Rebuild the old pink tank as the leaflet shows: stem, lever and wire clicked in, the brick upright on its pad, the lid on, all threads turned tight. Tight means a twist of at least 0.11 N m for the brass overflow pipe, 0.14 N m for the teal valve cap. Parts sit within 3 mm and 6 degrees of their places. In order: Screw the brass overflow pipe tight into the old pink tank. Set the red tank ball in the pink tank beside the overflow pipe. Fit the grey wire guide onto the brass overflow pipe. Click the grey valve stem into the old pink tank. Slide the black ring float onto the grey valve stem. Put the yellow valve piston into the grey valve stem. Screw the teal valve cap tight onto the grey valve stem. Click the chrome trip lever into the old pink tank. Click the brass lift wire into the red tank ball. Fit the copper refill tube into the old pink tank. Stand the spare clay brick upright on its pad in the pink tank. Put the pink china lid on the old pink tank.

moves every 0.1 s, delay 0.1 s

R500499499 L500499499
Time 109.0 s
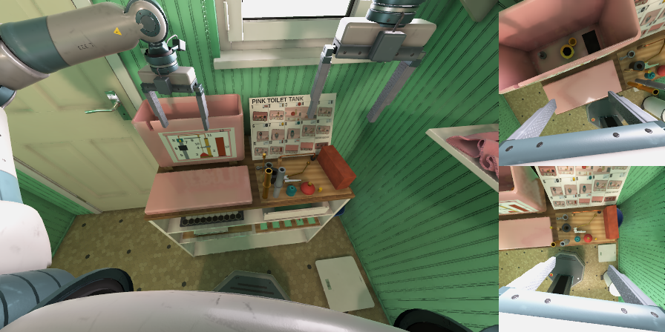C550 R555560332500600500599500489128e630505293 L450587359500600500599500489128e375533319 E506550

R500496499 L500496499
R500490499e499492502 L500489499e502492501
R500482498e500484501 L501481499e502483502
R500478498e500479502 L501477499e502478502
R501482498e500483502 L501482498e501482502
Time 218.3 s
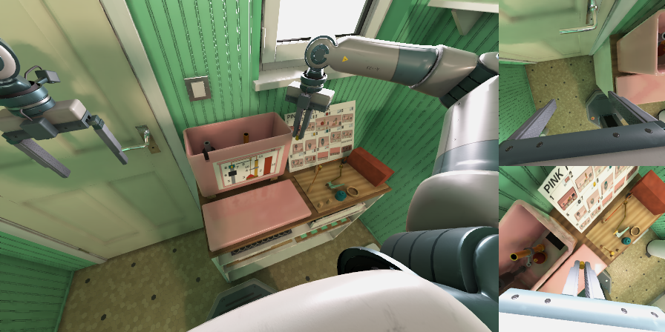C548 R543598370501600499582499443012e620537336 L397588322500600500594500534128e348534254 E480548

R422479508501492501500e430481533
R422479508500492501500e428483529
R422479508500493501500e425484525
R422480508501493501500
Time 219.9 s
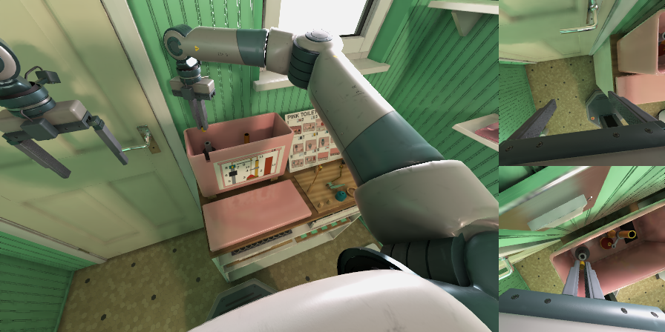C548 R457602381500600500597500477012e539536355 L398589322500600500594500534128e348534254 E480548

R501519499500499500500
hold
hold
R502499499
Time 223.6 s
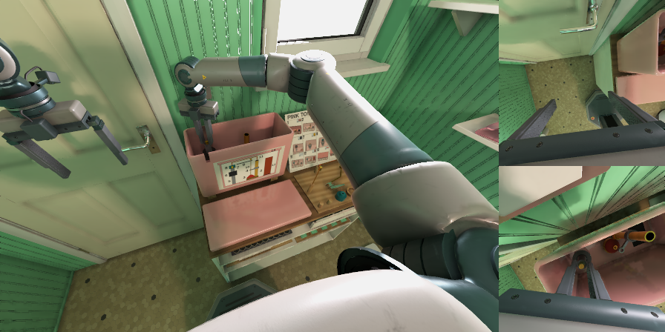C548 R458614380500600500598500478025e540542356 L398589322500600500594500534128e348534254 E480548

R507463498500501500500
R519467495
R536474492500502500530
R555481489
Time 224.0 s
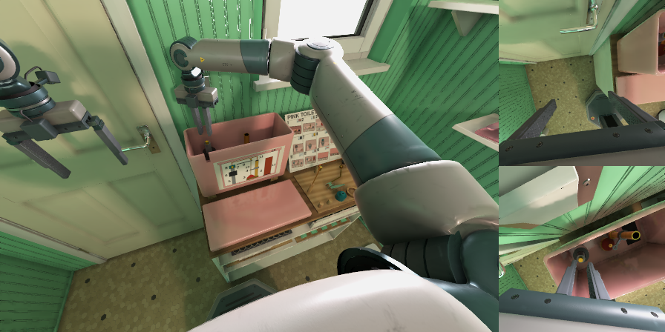C548 R461601380500600500597500478026e546534356 L398589322500600500594500534128e349534254 E480548

R569487486499502500500e567491500
R577492484499502500500
R580495482499503500500
R580498482
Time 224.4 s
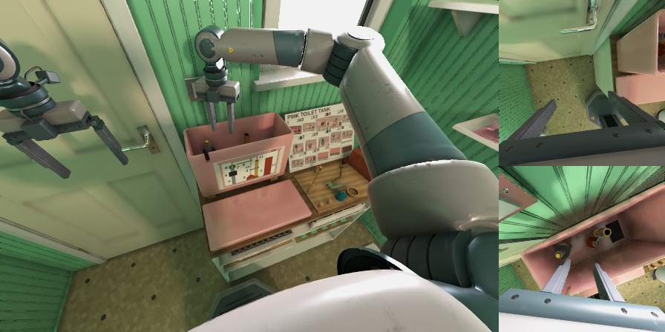C548 R483597375499600500597501475055e571531355 L398589322500600500594500534128e348534254 E480548

R580499482499502499500
R580500482499502499500
R581500482499502499500e573506474
R581500482499502499500e572506469
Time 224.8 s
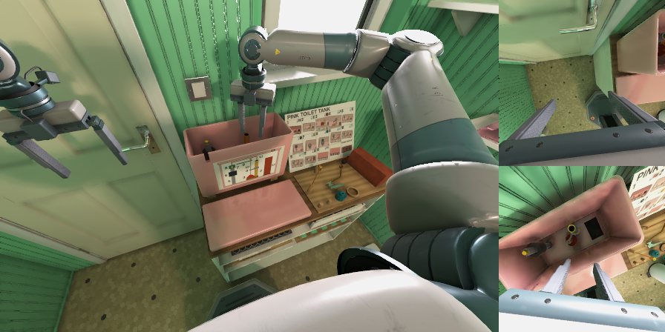C548 R511596370499600500596501473055e598533348 L398589322500600500594500534128e348534254 E480548

R581499482499502499500
R580499482499502499500
R580499482500502499500
R580500483500502499500
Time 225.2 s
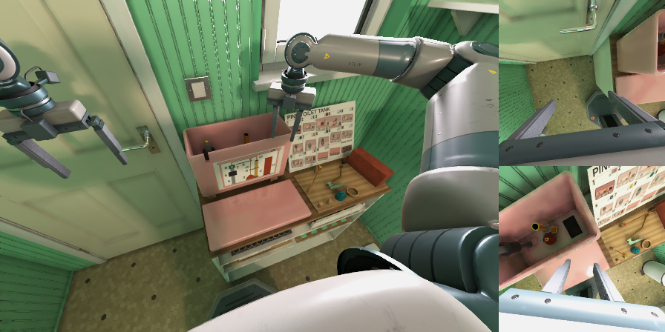C548 R538596364499600500596501471055e622537334 L397588322500600500594500534128e348534254 E480548

R580500482500502499500
R580500482499502499500
R580500482499502499500
R580504482499503499500
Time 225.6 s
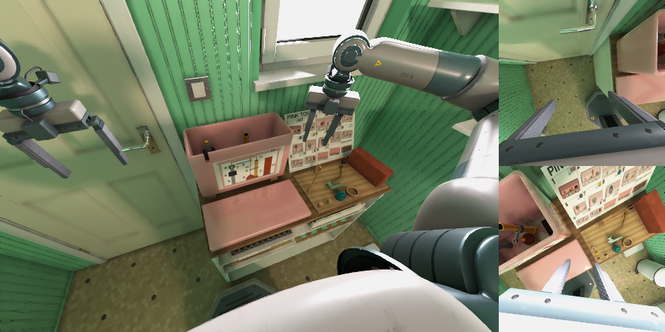C548 R562597359499600501595501469055e638542320 L397588322500600500594500534128e348534254 E480548

R578510483
R575521483500503499500
R568534485500503499500
R557549487500503499500
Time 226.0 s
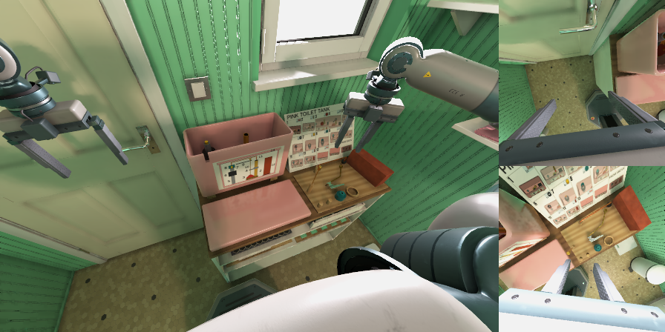C548 R592601353499600500594501465055e655553294 L397588322500600500594500534128e347534254 E480548

R544561489500503499500e515517460 Le501499502
R529570492e509513473
R517575495501502499500e504509486
R508578497501502499500
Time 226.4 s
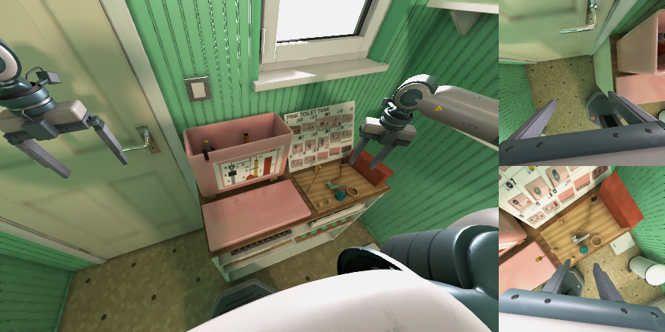C548 R606623350499600500593500462055e659557282 L397589322500600500594500534128e347534255 E480548

R503576498501502500500
R500570498501502500500
R499560499
R499545499501501500500
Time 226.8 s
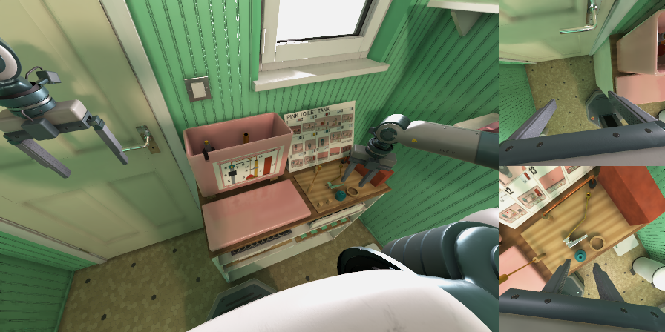C548 R608646349500600500592500460055e658557284 L397588322500600500594500534128e348534254 E480548

R499529499501501500500
R499514499
hold
R499500499
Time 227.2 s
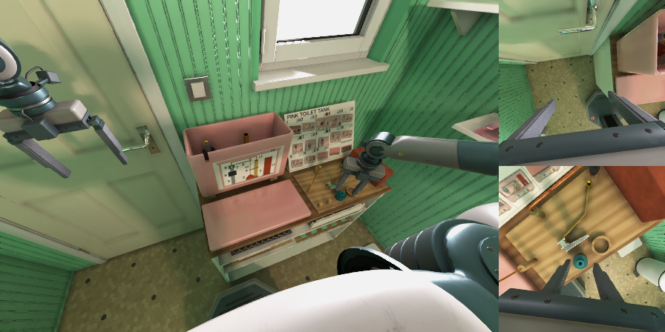C548 R608660349500600500591500459055e657557288 L397588322500600500594500534128e347534254 E480548

hold
hold
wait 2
R498499499
hold
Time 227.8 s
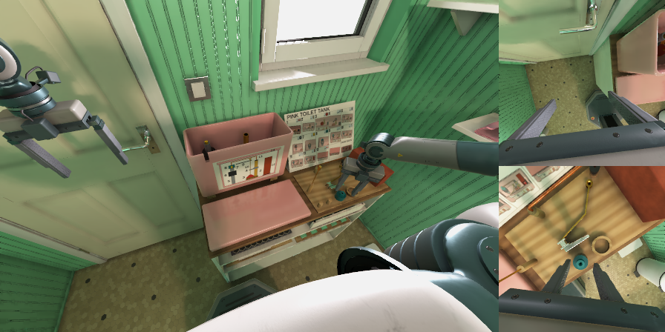C548 R608660349500600500591500459055e657557288 L397588322500600500594500534128e347534254 E480548

hold
R499498499
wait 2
R498506499
R497514499
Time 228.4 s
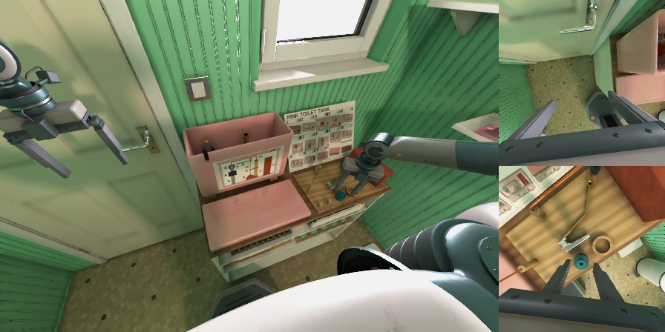C548 R607660350500600500591500459055e657557289 L397588322500600500594500534128e348534254 E480548

R498520499
R499521500
R500520499
R499517499
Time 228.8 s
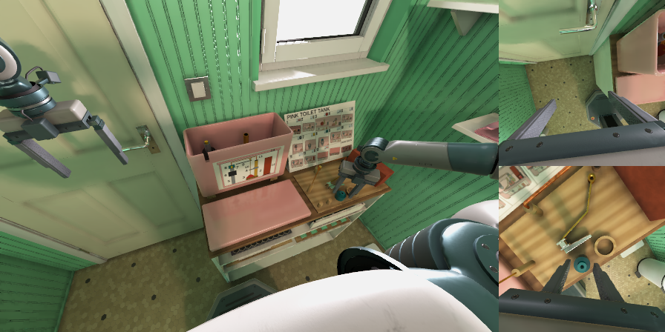C548 R607667350500600500591500459055e655558293 L397588322500600500594500534128e348534254 E480548

R500511499500500500500
hold
R499500499
R499499499500500500460
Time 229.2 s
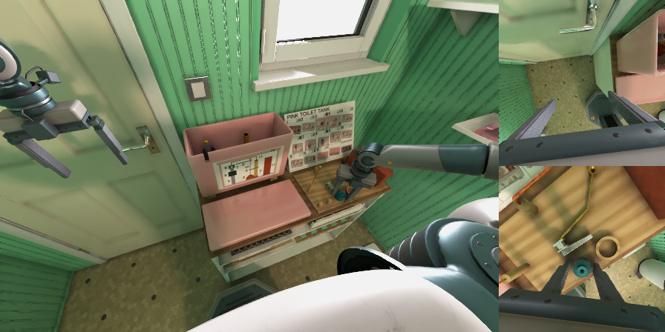C548 R607671350500600500591500459055e654558294 L397588322500600500594500534128e348534254 E480548

R499498499500500500460
R500499499500500500460
hold
R500498499
R499491499
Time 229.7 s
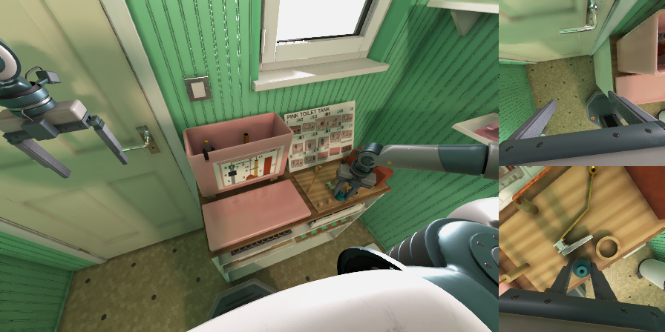C548 R607671350500600500591500459041e654558294 L397588322500600500594500534128e348534254 E480548

R499484499
R499476499
R500473498
R500475499
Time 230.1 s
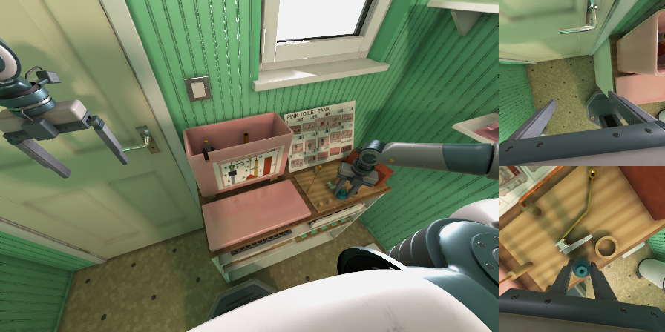C548 R607666350500600500591500459041e655558292 L397588322500600500594500534128e347534254 E480548

R500481499
R499488499
hold
hold
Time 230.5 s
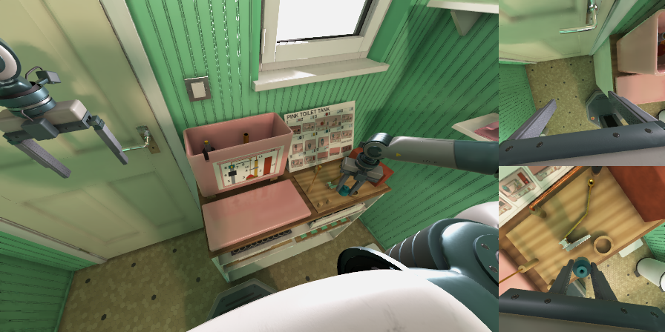C548 R607659350500600500591500459041e656557289 L397588322500600500594500534128e348534254 E480548

hold
R500487499500498500500
R500474499500495500500
R500455499500492500500e504501486
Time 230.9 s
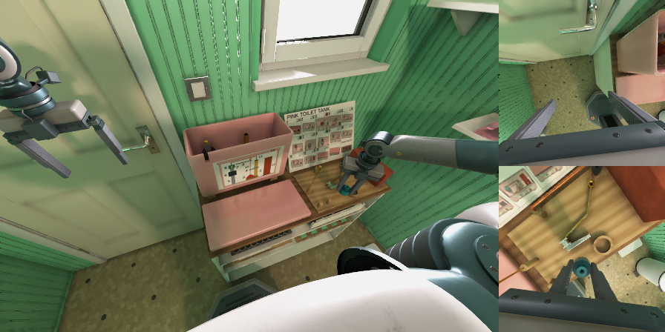C548 R607657350500600500592500460041e657557289 L397588322500600500594500534128e347534254 E480548

R499441499500490500500e505501484
R499429499500488500500e504502487
R498423499500487500500e502500493
R494421500499485499500
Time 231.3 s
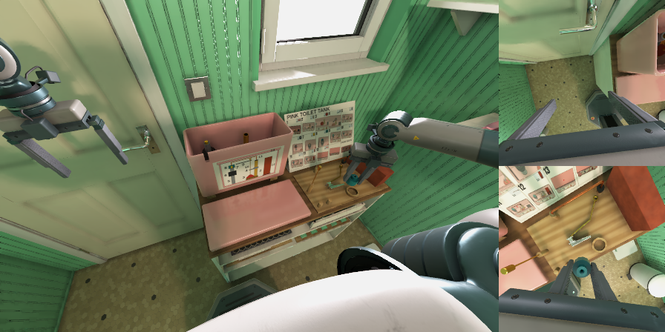C548 R607634350499600501597501474041e659558282 L397588322500600500594500534128e347534255 E480548

R487421501499484499500
R474426504499483499500
R461432507499482500500
R447445510499481500500
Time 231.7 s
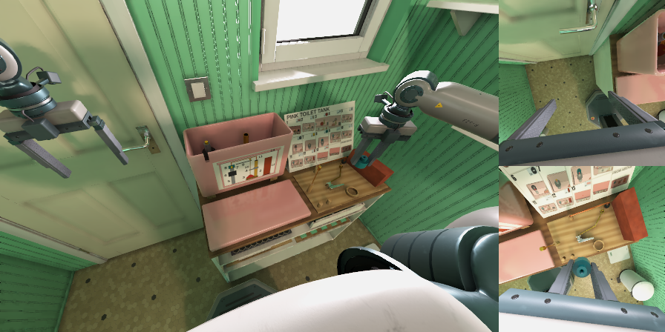C548 R600608351500600501600500493041e656555289 L397589322500600500594500534128e347534255 E480548

R436457512499481500500
R427473513500482500500e465473563
R423484514500484500500e460473563
R421493514500485501500e455475561
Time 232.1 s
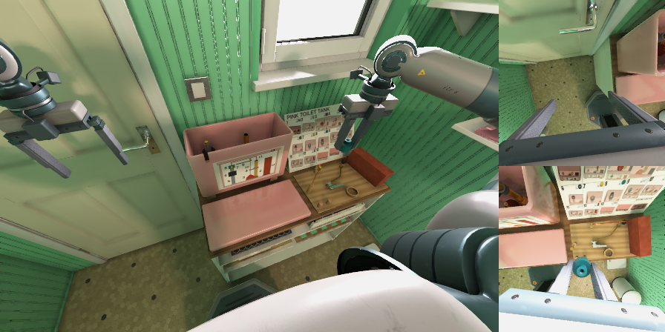C548 R577597356501600500599499515041e646546310 L397589322500600500594500534128e348534254 E480548

R421497515500486501500e450476559
R421499515500486501500
R421499515501486501500
R421499515501486501500
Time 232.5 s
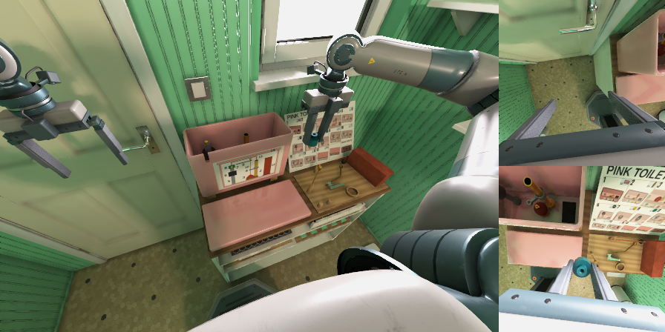C548 R550596362501600499595499532041e628538330 L397589322500600500594500534128e348534254 E480548

R420499515501486501500
R421499515500486501500e430490543
R421500515501486501500e428491538
R421500515501486501500e426492533
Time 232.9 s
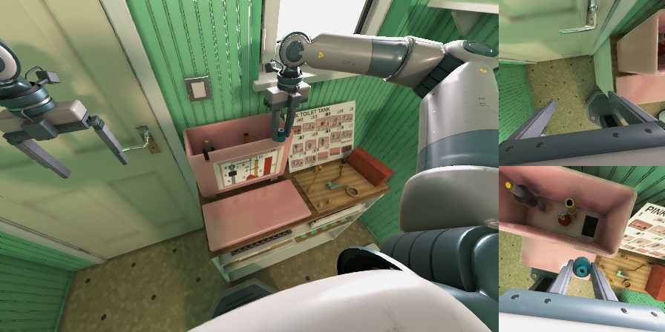C548 R523596367501600499588500547041e604534345 L397589322500600500594500534128e348534254 E480548

R421500515501486501500e426495528
R421499515501486501500e425496523
R422500516501486501500
R422500516501486501500
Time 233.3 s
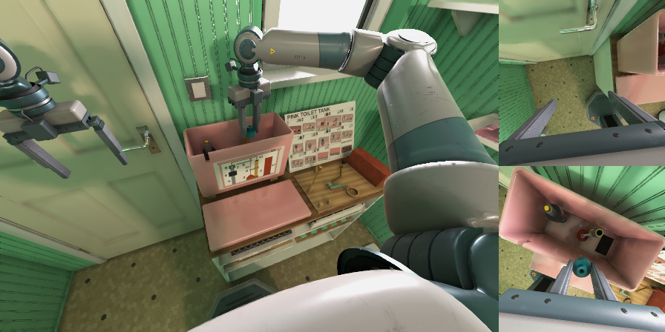C548 R495597373501600499579500561041e578532354 L398589322500600500594500534128e348534254 E480548

R423501516501486501500
R426502515501486501500
R431504514501487501500
R443507512501489501500
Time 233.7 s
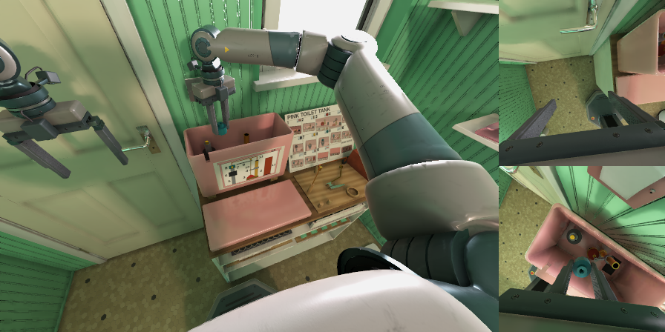C548 R469598378501600499568501574041e551534356 L398589322500600500594500534128e348534254 E480548

R458509509501491501500
R476515506501493501500
R490520503501495501500
R499524502501497501500
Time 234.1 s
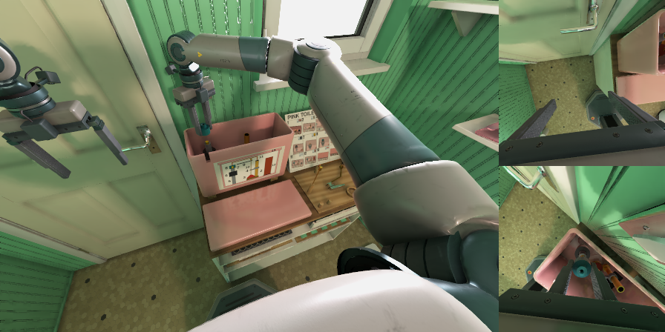C548 R458602380500600499560500580041e540537356 L398589322500600500594500534128e349534254 E480548

R502523500e498513502
R502516500e498508501
R501507499
R501501499
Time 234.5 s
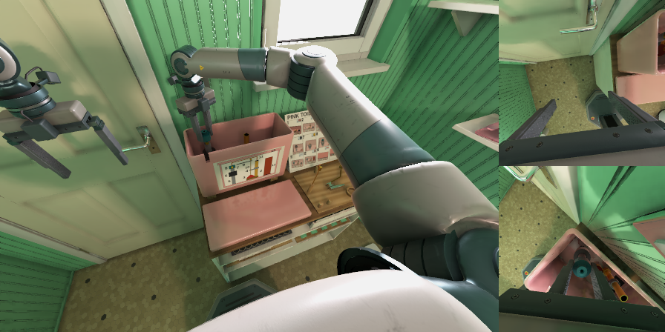C548 R457609381500600500559500580041e539540356 L398589322500600500594500534128e348534254 E480548

hold
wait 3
R502499499
R504500499
hold
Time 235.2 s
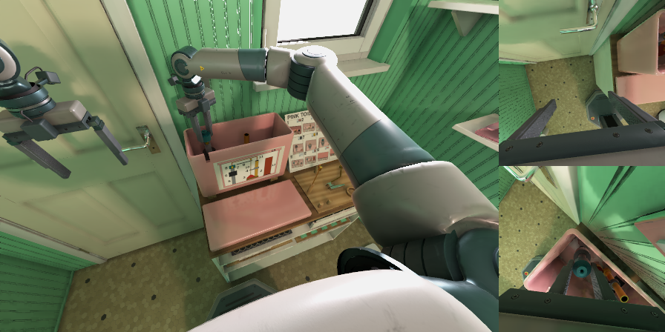C548 R458609381500600500559500580041e540540356 L398589322500600500594500534128e348534254 E480548

hold
R502499500
hold
hold
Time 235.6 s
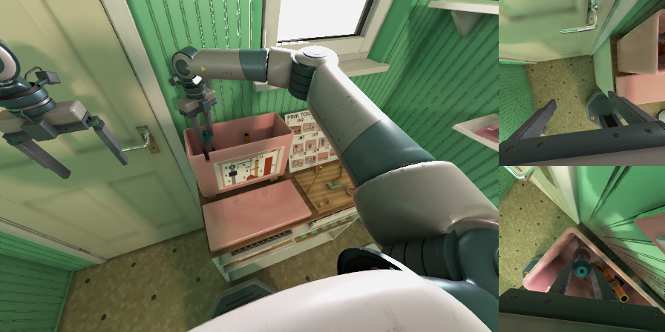C548 R458609381500600500559500580041e540540356 L398589322500600500594500534128e348534254 E480548

hold
R501502499
R500504499
R500506499
R501505499
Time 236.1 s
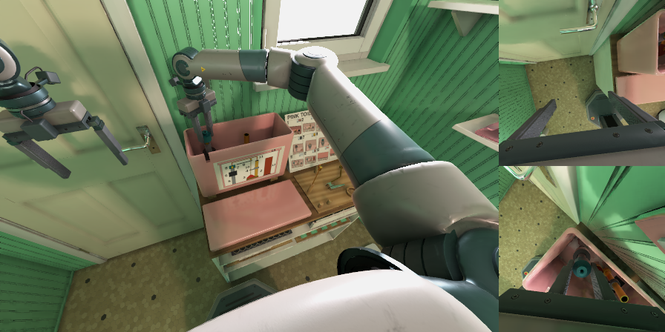C548 R458610381500600500559500580041e540541356 L398589322500600500594500534128e348534254 E480548

R502505499
R502505499
R502506499
R501506499
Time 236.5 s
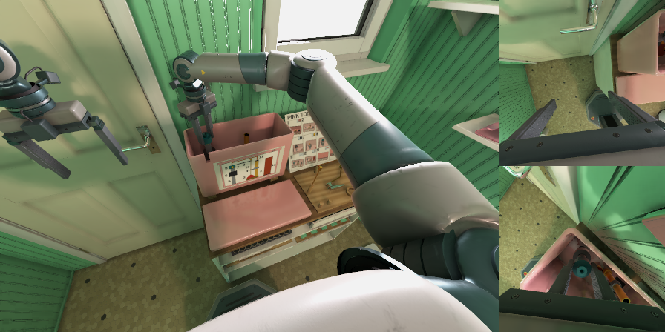C548 R458612381500600500559500580041e540542356 L398589322500600500594500534128e348534254 E480548

R501505499
R501505500
R501505500
R501505499
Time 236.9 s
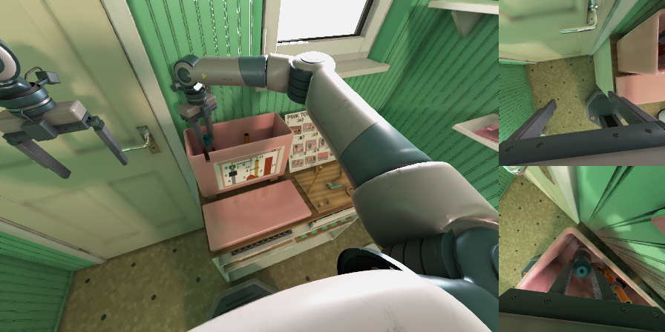C548 R458615381500600500559500580041e540543356 L398589322500600500594500534128e348534254 E480548

R501505499
R502505499
R502504499
hold
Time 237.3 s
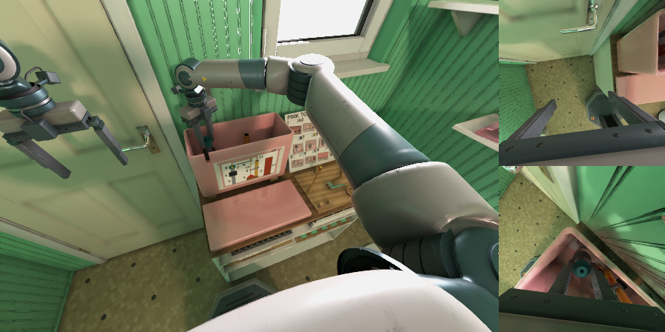C548 R458616381500600500559500580041e540544356 L398589322500600500594500534128e348534254 E480548

R501499499
hold
hold
hold
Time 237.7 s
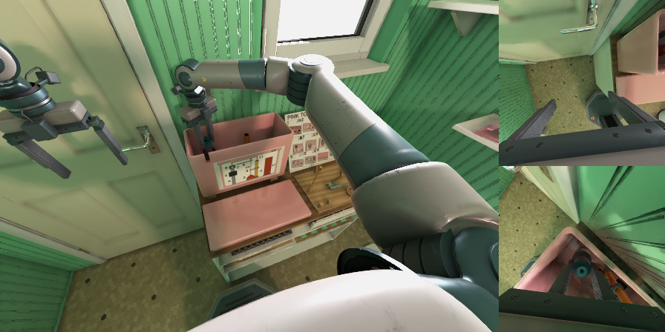C548 R458617381500600500559500580041e540544356 L398589322500600500594500534128e348534254 E480548

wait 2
R502499500500523501500
R502499500500545500500
R502499500500563500500
R501499500500567500500
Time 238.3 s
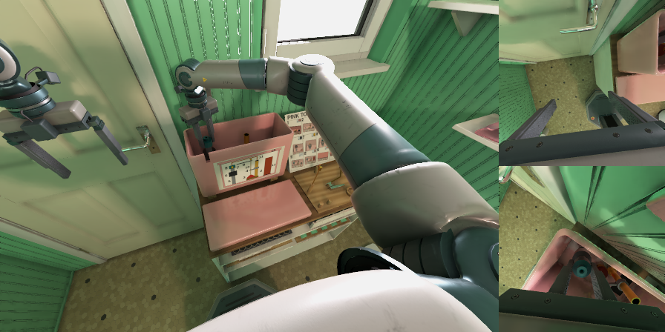C548 R458617381500600500581500558041e540544356 L398589322500600500594500534128e348534254 E480548

R501500499500568500500
R502500499500568500500
R502500499500568500500e496494499
R502500499500568500500
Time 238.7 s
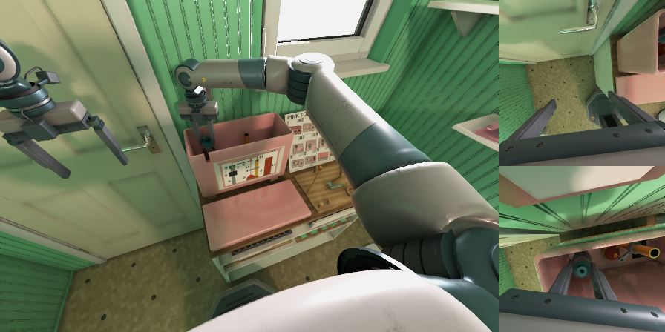C548 R458617381500600500598500481041e540543356 L398589322500600500594500534128e348534254 E480548

R502500499500568500500
R502500499500568500500
R502500499500568500500
R502500499500568500500
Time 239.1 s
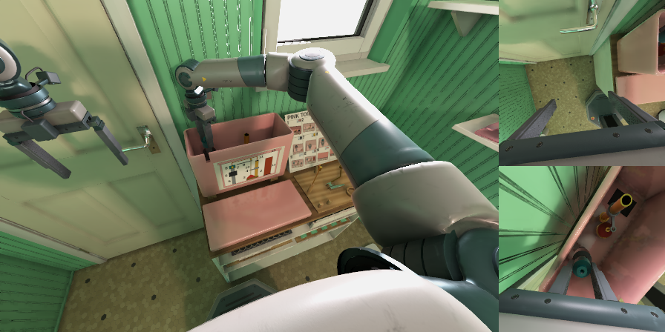C548 R458617381500600500553500415041e540540356 L398589322500600500594500534128e348534254 E480548

R502500499500568500500
R502500499500565500500
R502500499499547500500
R501500499500525500511
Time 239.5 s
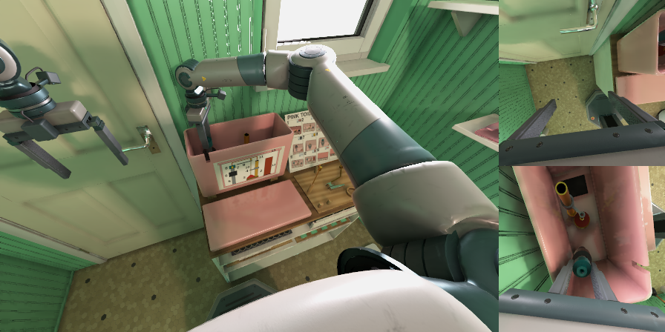C548 R458617381500600500477500403041e539539356 L398589322500600500594500534128e348534254 E480548

hold
R501499499500497500500
R501499499500476500500e497500499
R501499499500454500500
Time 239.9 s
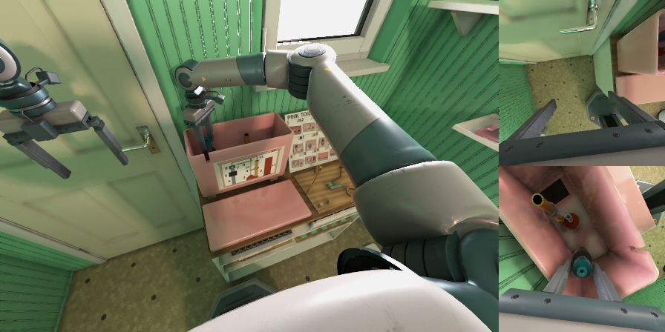C548 R458617381500600500467500406052e539539356 L398589322500600500594500534128e348534254 E480548

R501499500500439500500
R502499500500434500500
R502499500500432500500
R502499499500432500500
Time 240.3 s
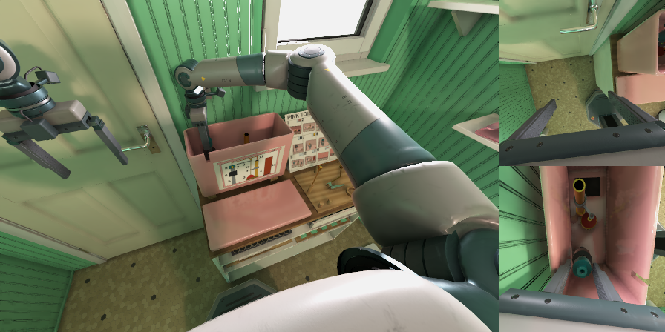C548 R458617381500600500535500406052e539540356 L398589322500600500594500534128e348534254 E480548

R501499499500432500500
R501499499500432500500
R501499499500432500500
R502499500500432500500
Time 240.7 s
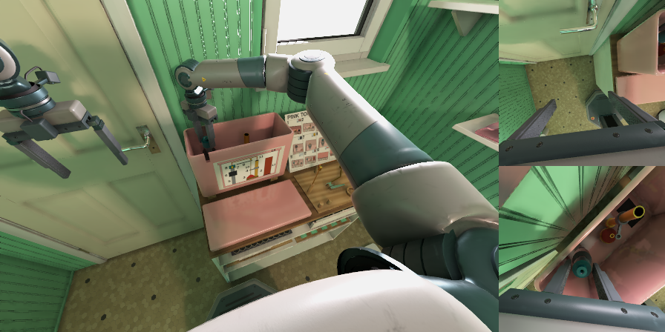C548 R458617381500600500593500462052e540543356 L398589322500600500594500534128e348534254 E480548

R501499499500432500500e497504500
R502499499500432500500
R501499499500432500500
R501499499500435500500
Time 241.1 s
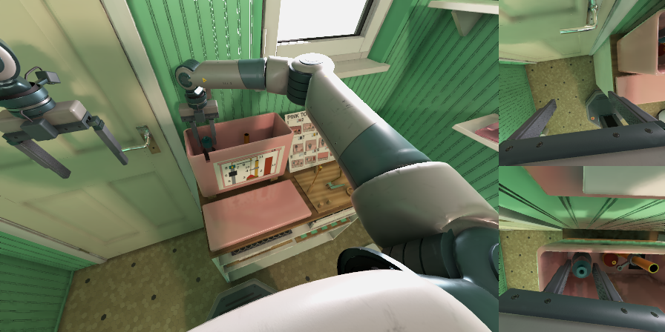C548 R458617381500600500591500541052e540544356 L398589322500600500594500534128e348534254 E480548

R501499499500454500500
R502499499500475500460
R502499499500492501460
R502499499500503501460
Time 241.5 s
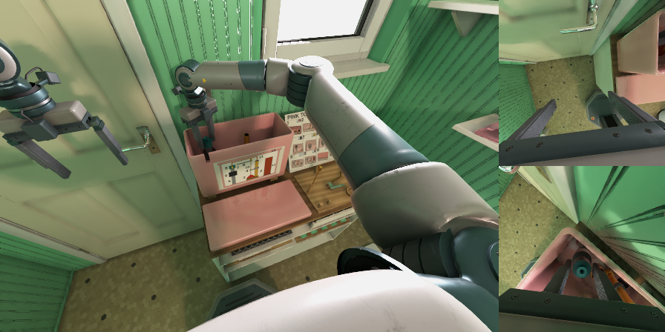C548 R458617381500600500559500581041e540545357 L398589322500600500594500534128e348534254 E480548

R501499499500524500490
R501499499500546500490
R502499499500561500490
R502500499500566500500e497496499
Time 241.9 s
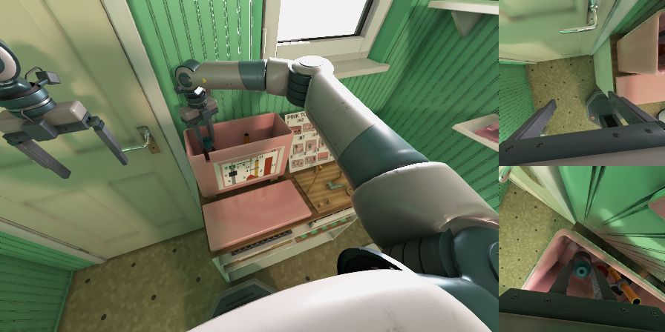C548 R458617381500600500582500558040e540545356 L398589322500600500594500534128e348534254 E480548

R502500499500568500500
R502499499500568500500
R502499499500568500500
R502499499500568500500
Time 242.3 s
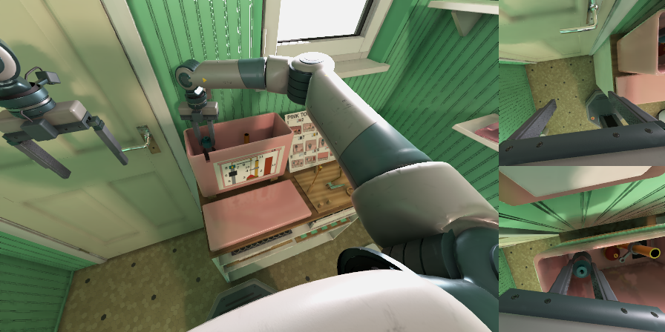C548 R458617381500600500598500481040e540543356 L398589322500600500594500534128e348534254 E480548

R501499499500568500500
R501500499500568500500e494496499
R502500499500568500500
R502500499500568500500
